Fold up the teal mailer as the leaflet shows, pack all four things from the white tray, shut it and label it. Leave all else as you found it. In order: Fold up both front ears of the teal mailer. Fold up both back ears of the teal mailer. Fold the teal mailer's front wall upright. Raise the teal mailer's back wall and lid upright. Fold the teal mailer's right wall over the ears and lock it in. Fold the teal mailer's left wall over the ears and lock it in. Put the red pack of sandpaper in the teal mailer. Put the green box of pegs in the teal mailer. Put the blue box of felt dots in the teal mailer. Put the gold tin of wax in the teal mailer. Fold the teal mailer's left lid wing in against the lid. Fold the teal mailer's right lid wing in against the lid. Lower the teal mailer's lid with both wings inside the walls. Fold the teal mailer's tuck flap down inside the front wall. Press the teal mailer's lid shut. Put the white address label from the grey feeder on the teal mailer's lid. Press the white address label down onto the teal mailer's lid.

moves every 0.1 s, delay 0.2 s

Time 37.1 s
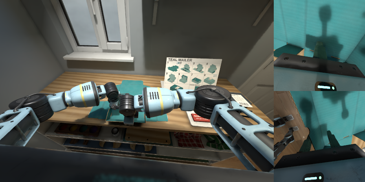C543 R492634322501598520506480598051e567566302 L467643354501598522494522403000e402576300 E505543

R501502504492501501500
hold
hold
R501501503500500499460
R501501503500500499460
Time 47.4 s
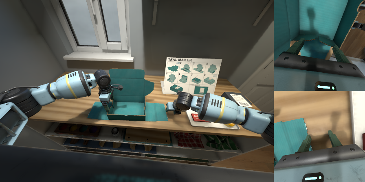C543 R562643345502593537600499497058e621574278 L457626344500600499496499400096e395568298 E505543

R496488501501499509500
R493484501501500512500
R490483501501500514500
R485483502501500514500
R482484502500500513500
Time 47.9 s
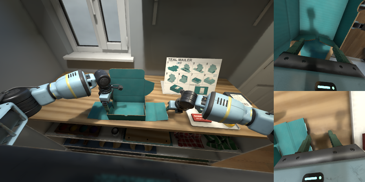C543 R562639345493592538600509497058e624573276 L457626344500600499496499400096e395568298 E505543

R479486502500499511500
R478490501500499509500
R478501501501499508500
R479512501500500508500e495508503
R477513501500500509500
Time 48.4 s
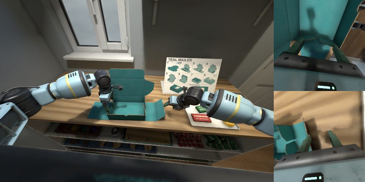C543 R554631346474589538596529497059e626573274 L457626344500600499496499400096e395568298 E505543

R474508502501500510500
R470500502502500512500
R465492502502500512500
R462485502502501513500
R461483503503501513500
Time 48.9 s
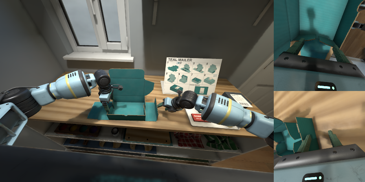C543 R542634346459582539589546497059e623578274 L457626344500600499496499400096e395568298 E505543

R459485504503501514500e487509507
R459490504502501513500
R462495505502501507500
R468500505502501499500
R475501506502501491500
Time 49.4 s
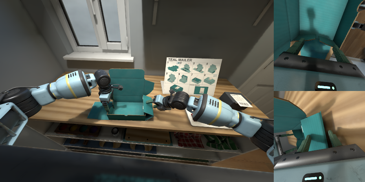C543 R521626347441568544575566498059e616583278 L457626344500600499496499400096e396568298 E505543

R481504506501501485500
R488507507501502481500
R494509507501502481500
R496511506501501481500e475490518
R497512506501500482500e475489516
